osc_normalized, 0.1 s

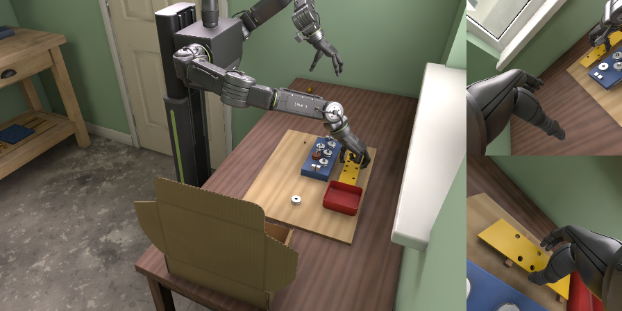R 697 -226 48, 1 -1 -100, 100 1 1, 51, tips 13 7 105, 20 71 106, 5 71 106, -8 34 55, -18 33 49. L 517 17 244, 0 0 -100, -100 0 0, 81, tips 13 10 103, 18 -89 104, 3 -90 105, -11 -90 102, -24 -88 86. Base. Camera 771 -1215 770, -37 71 -60, 90 44 -3

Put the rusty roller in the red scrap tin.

[-0.127, -0.016, 0.066, 0.000, 0.000, 0.000, 0.02, 0.000, 0.086, -0.006, -0.006, -0.056, 0.000, 0.000, -0.051, 0.000, 0.000, 0.000, -0.008, -0.001, 0.000, -0.008, 0.000, 0.000, 0.000, 0.000, 0.000, 0.000, -1.00, 0.000, 0.000, 0.000, 0.000, 0.000, 0.000, 0.000, 0.000, 0.000, 0.000, 0.000, 0.000, 0.000, 0.000, 0.000, 0.000, 0.000, 0.000]
